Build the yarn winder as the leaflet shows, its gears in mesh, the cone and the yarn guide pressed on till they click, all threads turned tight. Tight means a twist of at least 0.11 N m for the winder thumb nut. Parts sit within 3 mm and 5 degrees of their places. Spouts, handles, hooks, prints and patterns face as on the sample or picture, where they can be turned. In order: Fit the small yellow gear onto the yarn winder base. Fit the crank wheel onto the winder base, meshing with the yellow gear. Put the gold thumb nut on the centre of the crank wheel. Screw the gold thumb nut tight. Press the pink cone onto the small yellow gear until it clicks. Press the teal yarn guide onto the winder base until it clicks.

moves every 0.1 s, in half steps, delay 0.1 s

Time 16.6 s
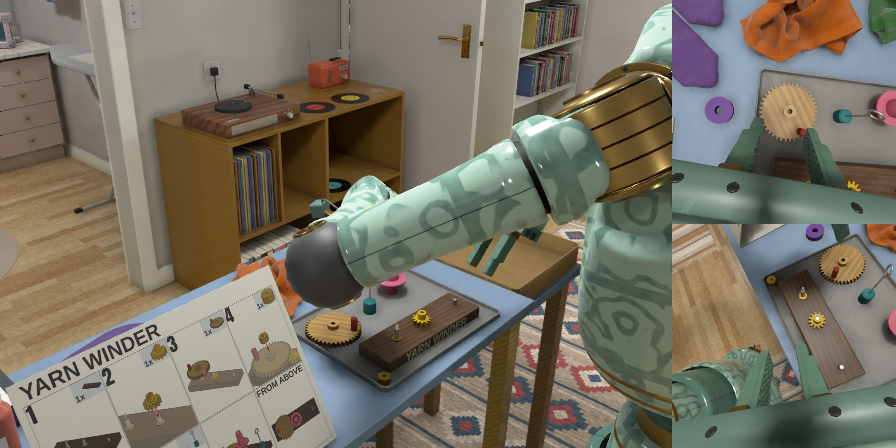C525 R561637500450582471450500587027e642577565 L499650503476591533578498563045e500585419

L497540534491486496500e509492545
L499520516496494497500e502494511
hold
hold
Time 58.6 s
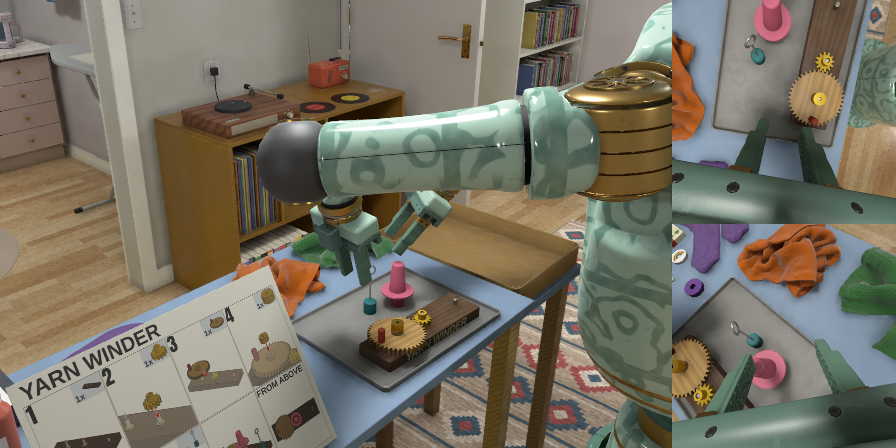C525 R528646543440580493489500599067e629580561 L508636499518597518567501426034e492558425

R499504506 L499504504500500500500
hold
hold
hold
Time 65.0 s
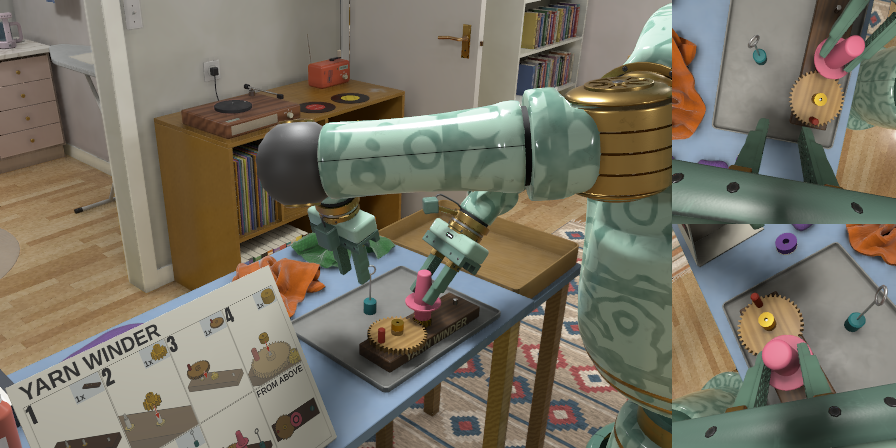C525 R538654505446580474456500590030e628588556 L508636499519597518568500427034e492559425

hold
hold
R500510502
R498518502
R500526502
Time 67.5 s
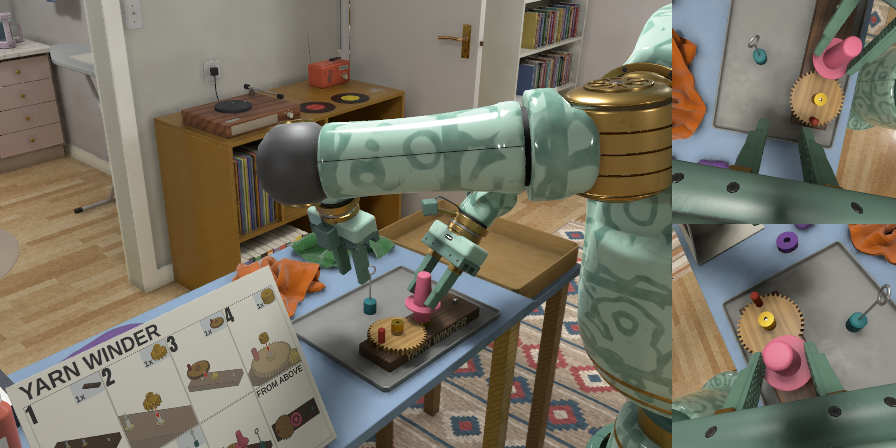C525 R538654505446580474456500590044e628587556 L508636499519597518568500427034e492559425

R513484509 L494494499505492497500
R524470513 L491488496509484494500
R529456518500500500506 L487480493514478491500
R526444522 L484476491517474487500
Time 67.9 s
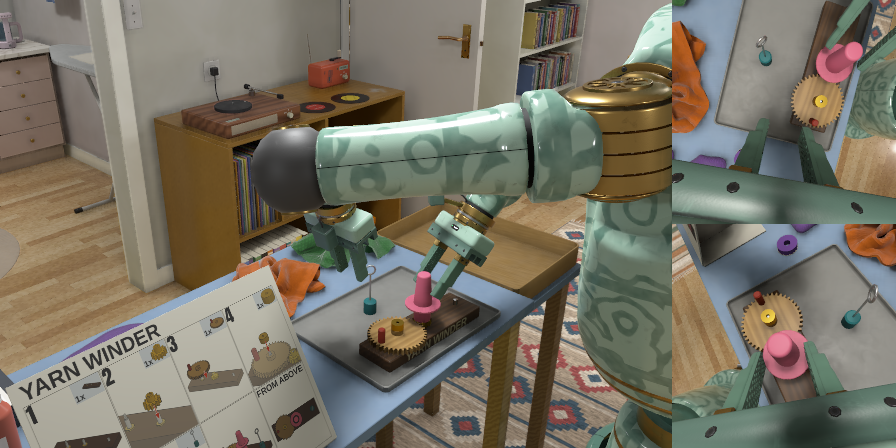C525 R542649507446580474456500590044e630585559 L506634498520595525574502433034e491559421

R514440523501498496500 L482474490517472487500
R484452529502498492500 L482474490517472487500
R454470536504500489500 L482474490517472487500
R428498542507500487500 L481476492517472487500
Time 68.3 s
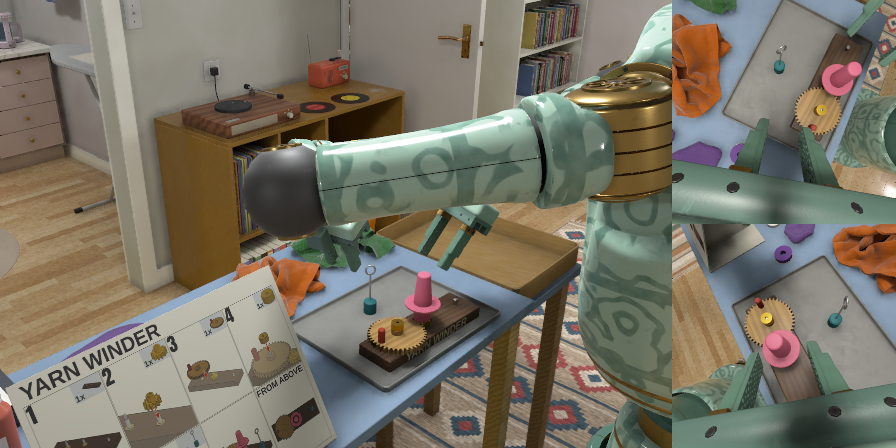C525 R542638512449582475456500590050e633577563 L503627495522589541586502449034e490559408

R413520548507500487500 L483478492517474489500
R408532551505500487500 L487484495512482492500
R415532548505502487500 L493490496507488495500
R435526538504502491500 L498496502
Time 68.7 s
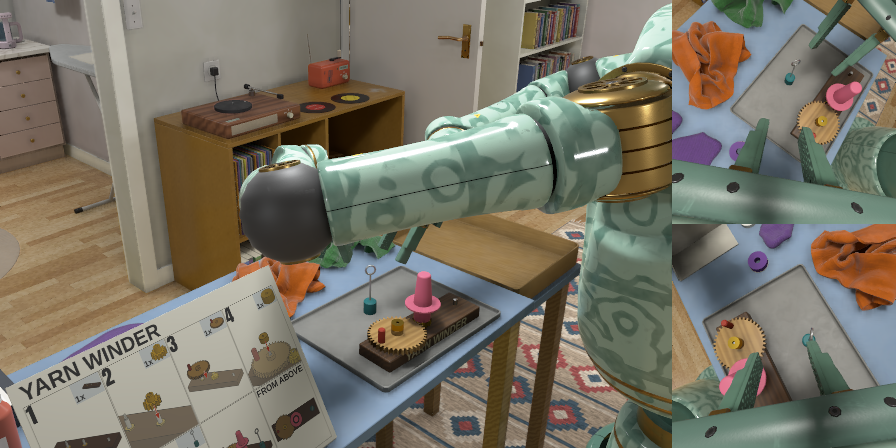C525 R524641521457588478456501590050e617574558 L499623493520583553593500464034e491560398

R456516526505500495500
R478510516
hold
hold
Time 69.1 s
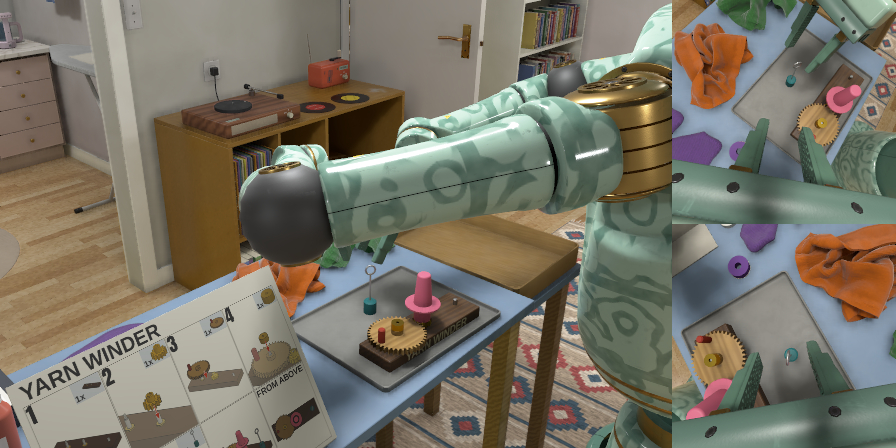C525 R516643526460590481456500590050e607574552 L499622493520582554594500465034e491560396

hold
R499516504500500500486
R499532504
R499550504
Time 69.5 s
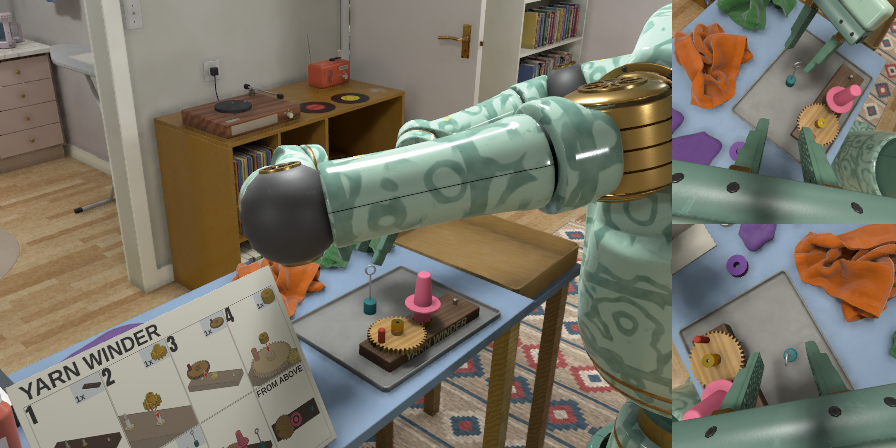C525 R516645526460590481456500590036e607574551 L499622493520582554594500465034e491560397

R499566504
R500576502
R500582502
R500578502
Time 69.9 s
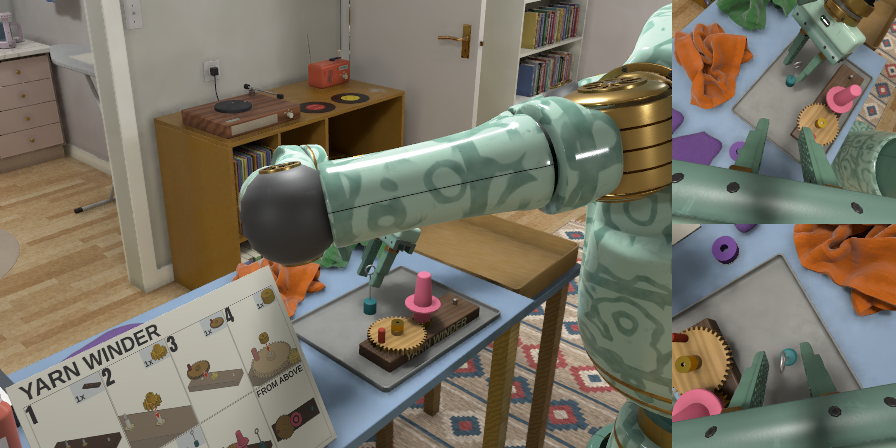C525 R516658526460590481456500590036e606581547 L499622493520582554594500465034e491560397

R499568504
R499548504
R499528504
R497514504
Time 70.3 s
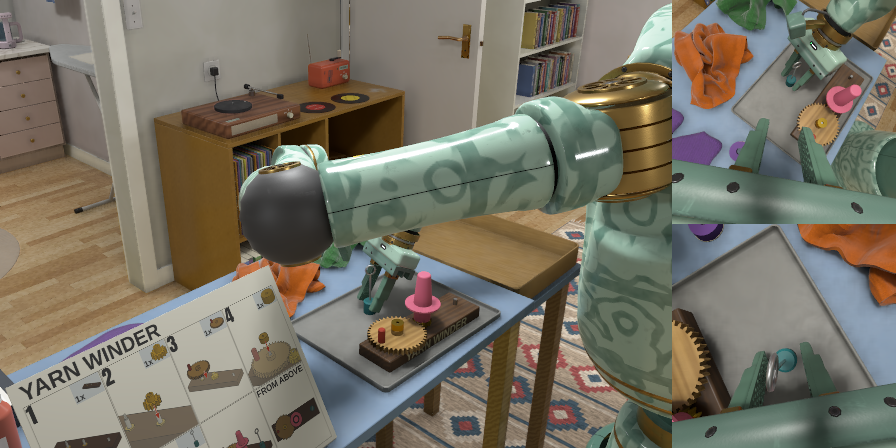C525 R516670526460590481456500590036e603588539 L499622493520582554594500465034e491560397

hold
hold
R499502504500500500464
hold
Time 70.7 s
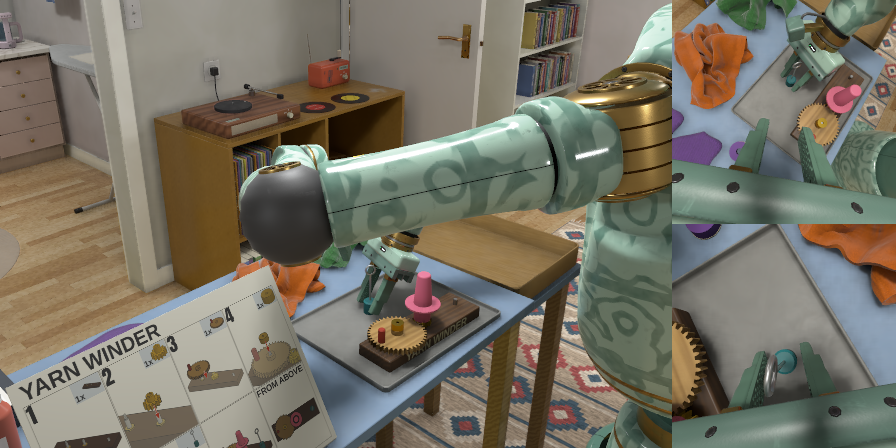C525 R516671525460590481456500590036e603589538 L499622493520582554594500465034e491560397

R499504504
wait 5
R498506502
hold
hold
hold
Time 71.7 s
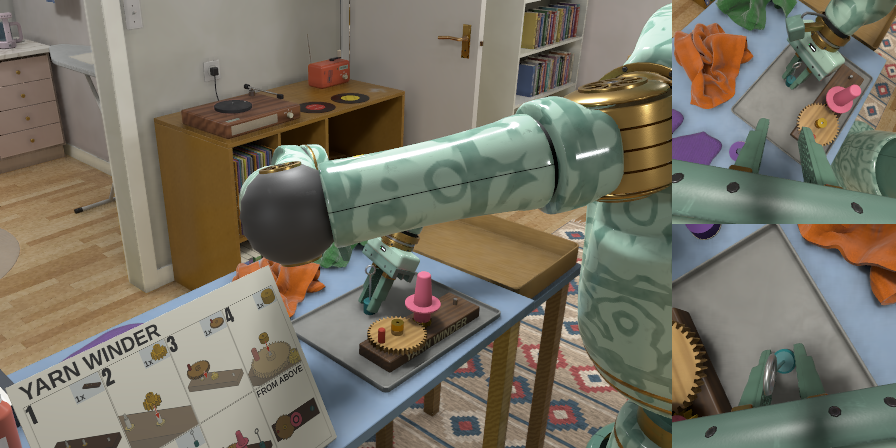C525 R516671526460590481456499590023e603589538 L499622493520582554594500465034e491560397

R497500504498506500500
R497494504498512500500
R497484505500520500500
R499478506500528500500
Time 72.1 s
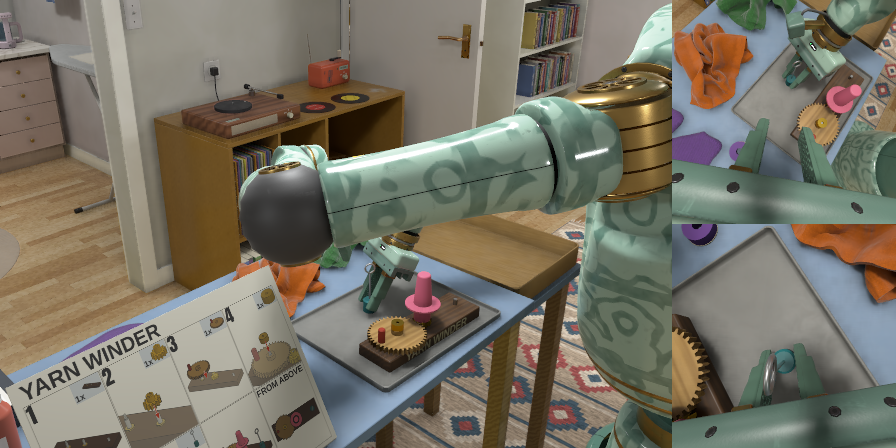C525 R516669526459590483461500592023e603589539 L499622493520582554594500465034e491560397

R504474511500532500500
R511476517500534500500
R523482525500536500500
R534488532498538500500
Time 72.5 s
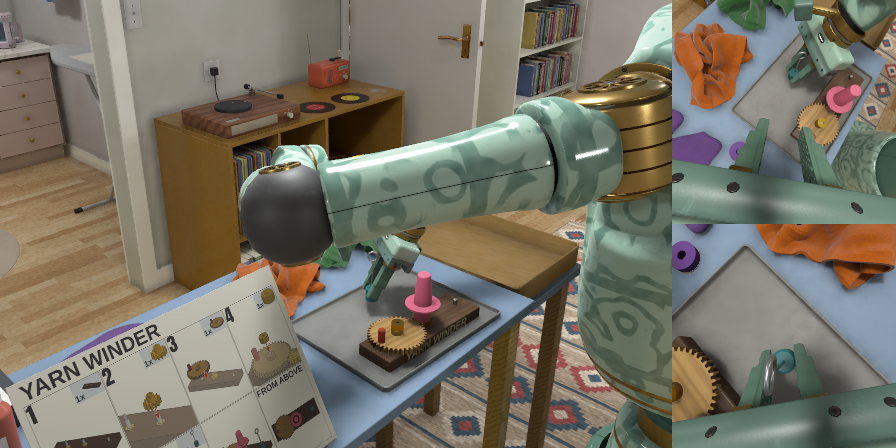C525 R518664528456590493484499599023e607585545 L499622493520582554594500465034e491560397

R542492535498538500500
R543494537498538500500
R545494538500538500500
R546494534500536500500
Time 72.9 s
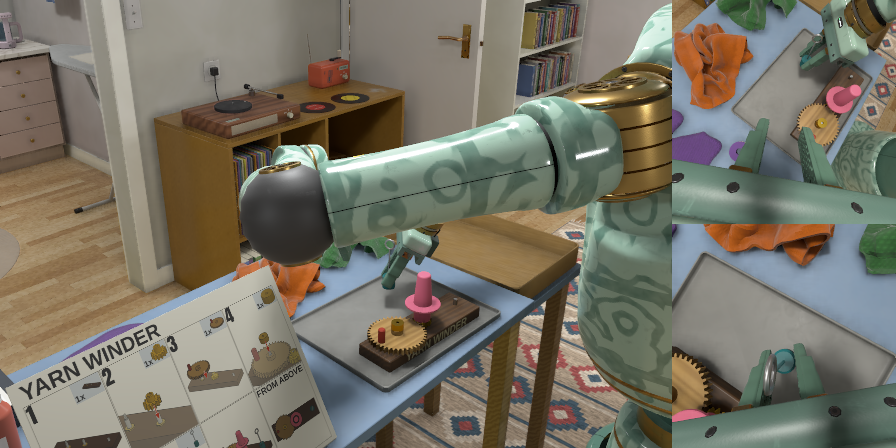C525 R527661534455589505511500599023e615584552 L499622493520582554594500465034e491560397

R548494526500536500500e523492517
R546496513500538500500
R546496497500538500500
R545496481498536498500e480470506
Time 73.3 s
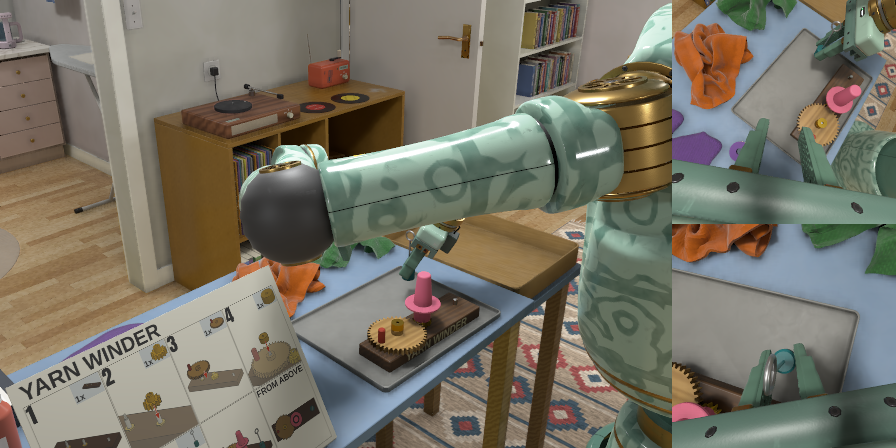C525 R537659538458589517537500593023e622584556 L499622493520582554594500465034e491560397

R544494472498536498500e447432508
R544494472500536498500e431418500
R546498475500536498500e431430488
R543500478500536498500e435446481
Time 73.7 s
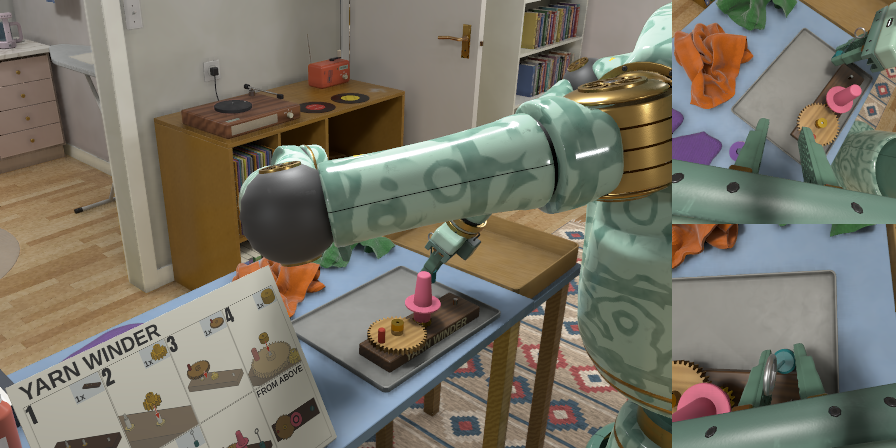C525 R546657532463589527560500580023e617574558 L499622493520582554594500465034e491560397

R536506485500538498500e446470475
R526512491498536498500e457492473
R517516497498534500500
R512522502500532500500
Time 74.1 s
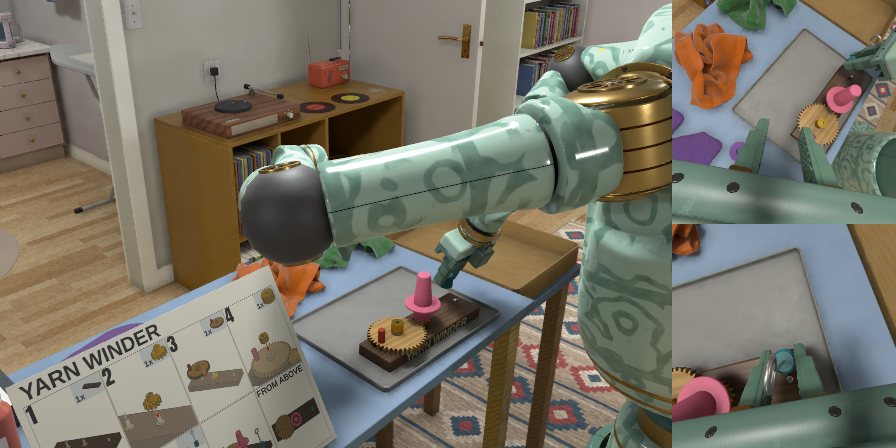C525 R553658529472589536578500562023e609568556 L499622493520582554594500465034e491560397

R507518504500526498500
R504514503500516498500
hold
hold
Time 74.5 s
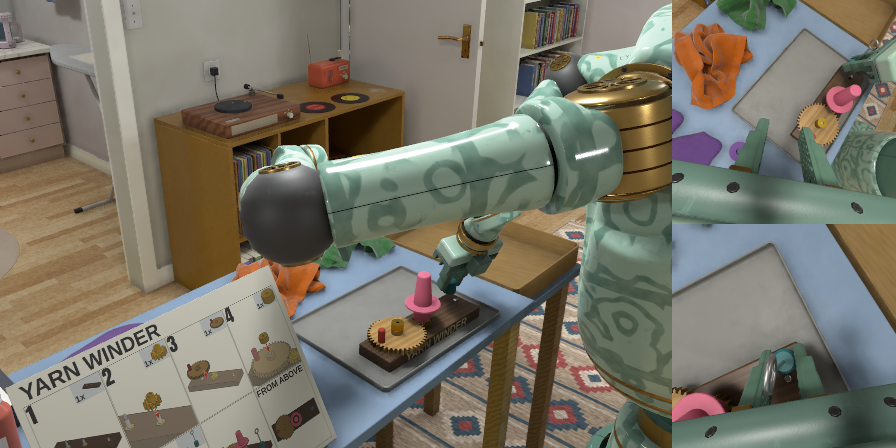C525 R554661529478589540587499549023e607571553 L499622493520582554594500465034e491560397

hold
hold
hold
R502502502
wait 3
R507504487498502500500
R512504472e475496481
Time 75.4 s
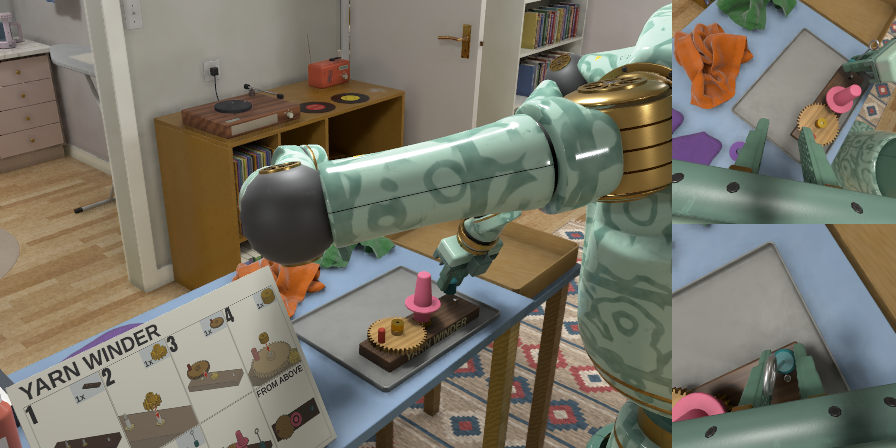C525 R554661529478589540587499549023e607571553 L499622493520582554594500465034e491560397

R510506473498500500500e472496478
R505508487e477496481
R503510496e483500484
R502512500e485502485
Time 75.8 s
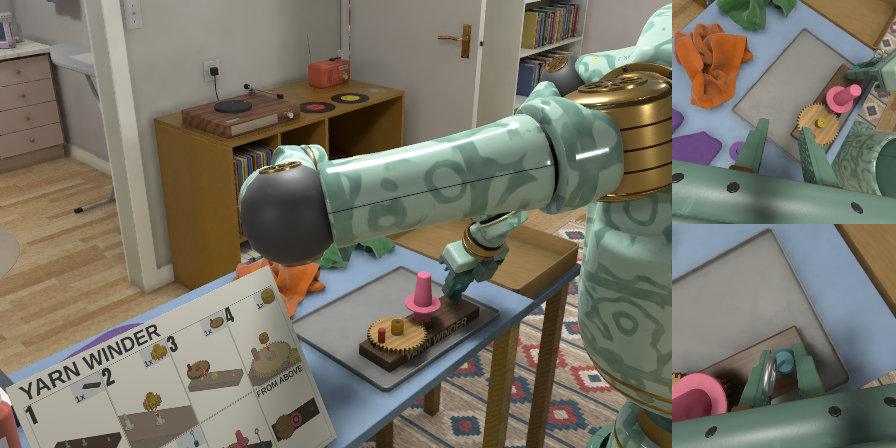C525 R556661524479589539588500548023e605571551 L499622492520582554594500465034e491560397

R500516502e485506485
R500520502e483506484
hold
hold
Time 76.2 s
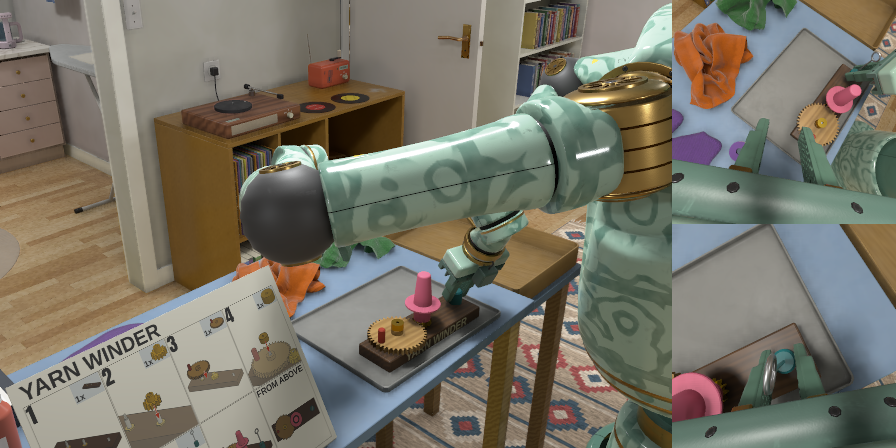C525 R556664524479589539588500548023e604572550 L499622493520582554594500465034e491560397

R500504502
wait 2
R499512504
R499520504
R499526504e486510481
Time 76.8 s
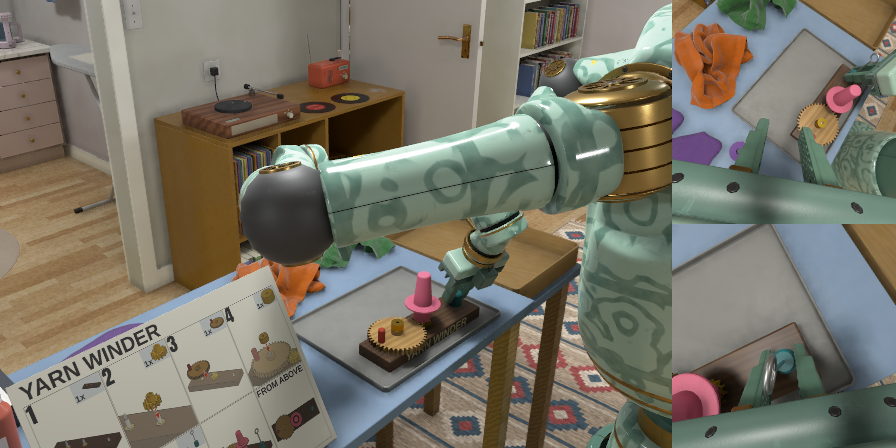C525 R556664524478589540588500548023e604572550 L499622492520582554594500465034e491560397

R499534504e484512480
R499538506e486516481
R499542506
hold
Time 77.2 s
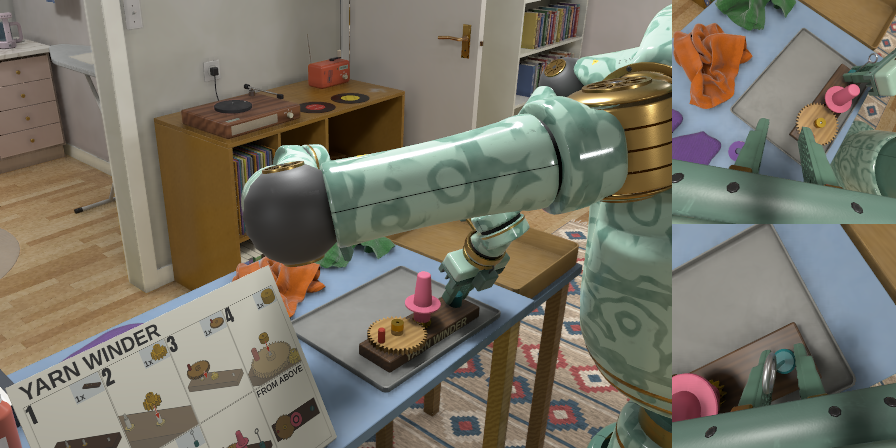C525 R556665524478589541588500548023e603572549 L500622492520582554594501465034e491560397

R499538506
R499522504
R500506502496498499500
R500498502
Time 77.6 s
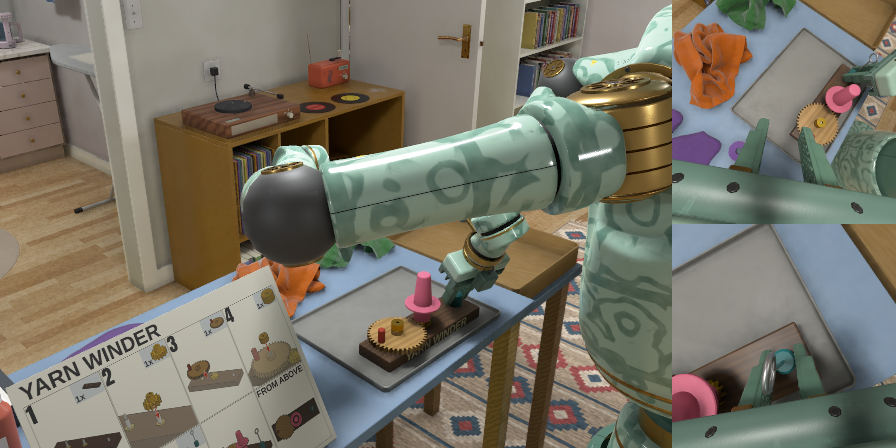C525 R556665524478589541588500548023e603572549 L499622492520582554594500465034e491560397

R500494502
R500492502
hold
hold
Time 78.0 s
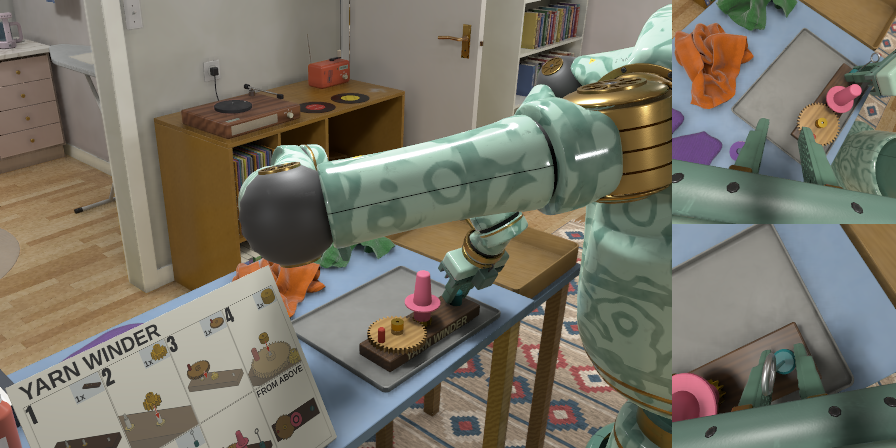C525 R556664524479589540587498549023e603571550 L499622492520582554594500465034e491560396

hold
R500504502
R500510502497500504514
R500510500
hold
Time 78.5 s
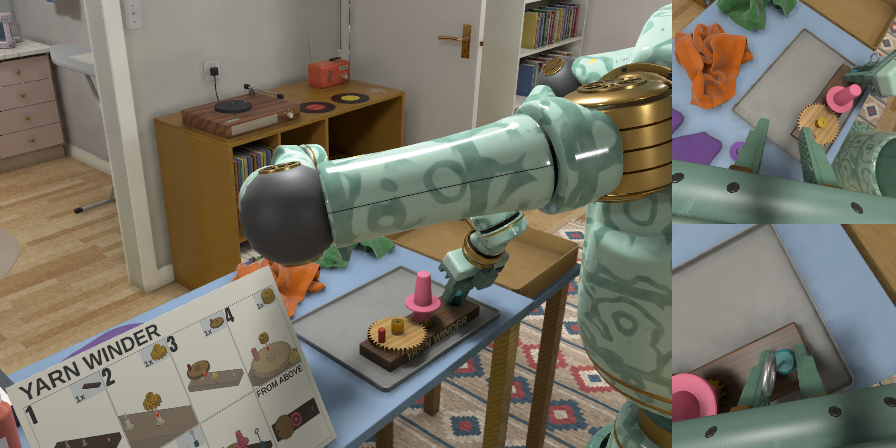C525 R556665524478589540587499549037e603571550 L499622493520582554594500465034e491560397

hold
R502502502
R502496500
R505486497
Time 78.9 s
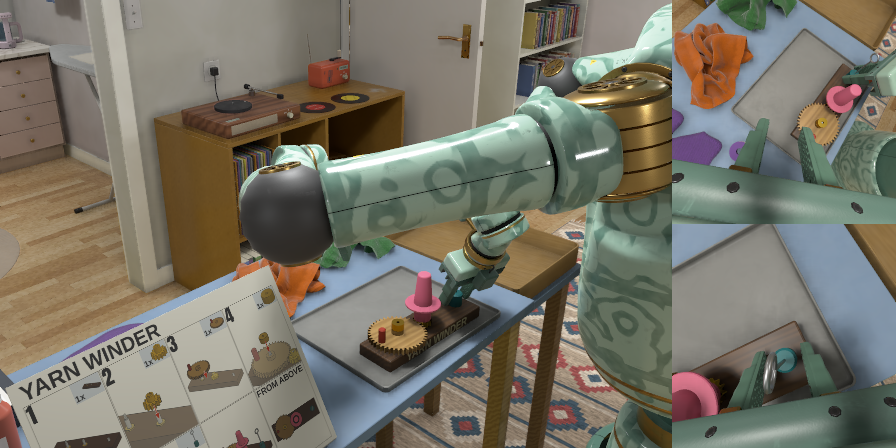C525 R556665523478589539587500549037e603572550 L499622493520582554594500465034e491560397

R508470489
R510456482
R512444480
R512436480
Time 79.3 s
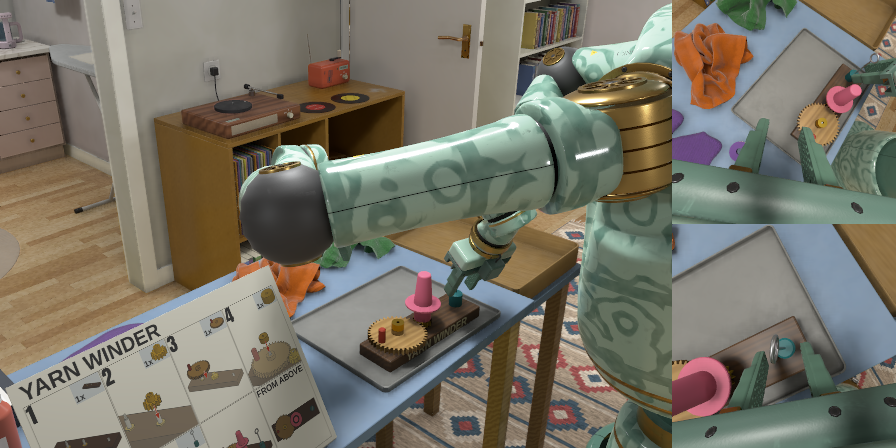C525 R558657520478589539587500549037e603567551 L499622493520582554594500465034e491560397

R511426486e475440491
R508418489
R506418493
R505424495
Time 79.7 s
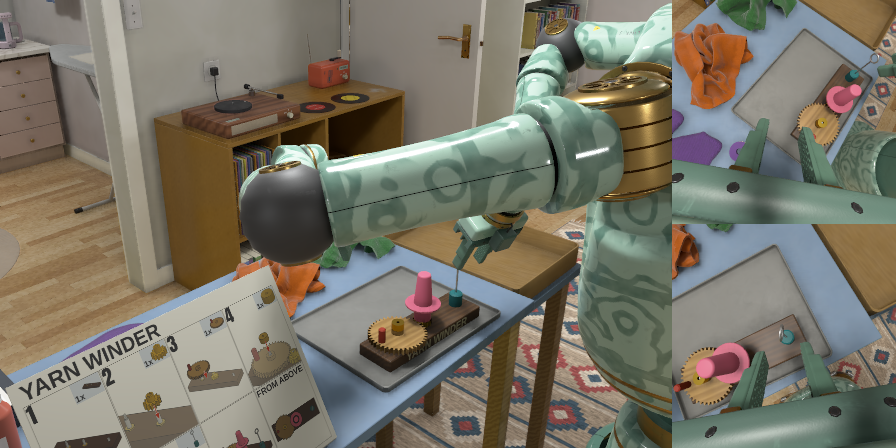C525 R560640517477589539587501549037e601556553 L499622493520582554594500465034e491560397

R503442496
R502464500
R502486502
R499498504
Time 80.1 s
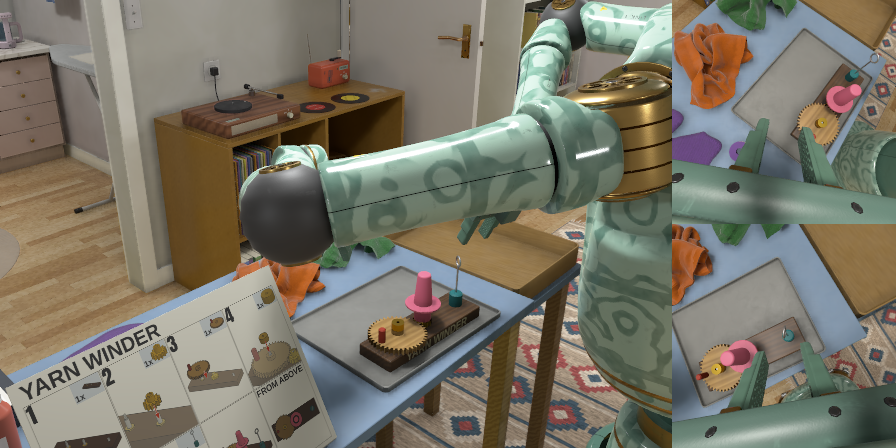C525 R561629516478589539587500549037e602547554 L499622493520582554594500465034e491560397

hold
hold
hold
hold
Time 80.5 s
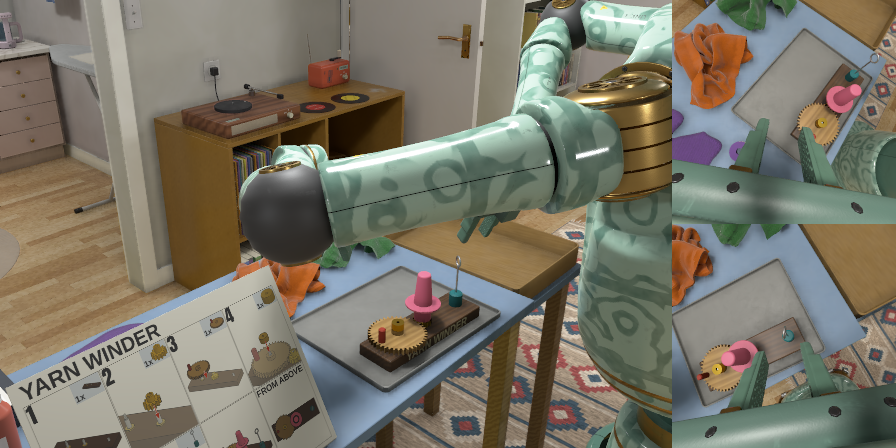C525 R561629516478589539587500548037e602546554 L499622493520582554594500465034e491560397

hold
hold
hold
hold
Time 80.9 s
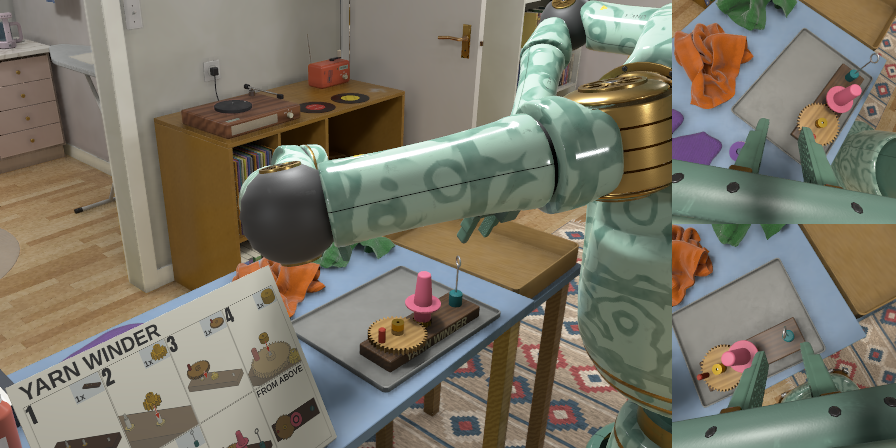C525 R560629516478589539587500548037e602546554 L499622493520582554594500465034e491560397

done
